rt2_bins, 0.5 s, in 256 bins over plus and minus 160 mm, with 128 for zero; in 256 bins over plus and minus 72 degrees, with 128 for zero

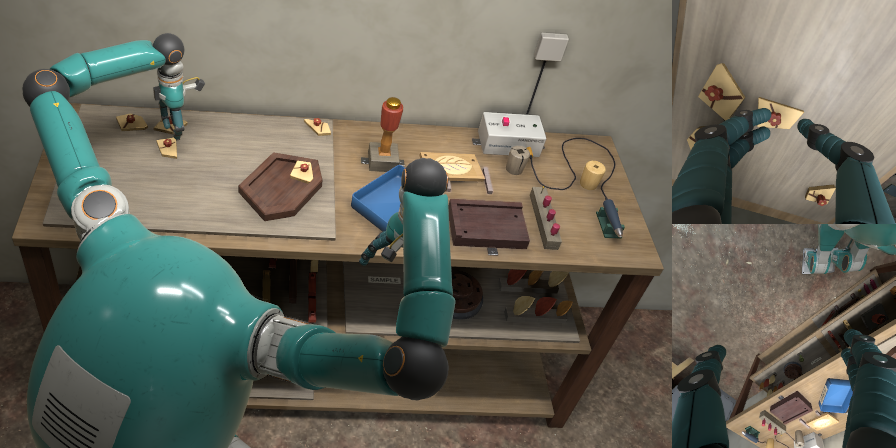R 290 -331 1113, 0 0 -100, 0 100 0, 126, tips 0 -75 146, 12 74 147, -12 74 147. L 517 442 886, 0 0 -100, -50 -86 0, 29, tips 0 24 146, 12 -22 146, -12 -23 146. Base. Camera -587 -667 2190, 61 33 -72, 57 -82 9

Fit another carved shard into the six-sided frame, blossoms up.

0 128 128 128 128 128 128 0 128 128 128 128 128 128 128 128 128 123 140 102 128 128 132 196 128 128 128 128 128 128 128 128 128 128 128 128
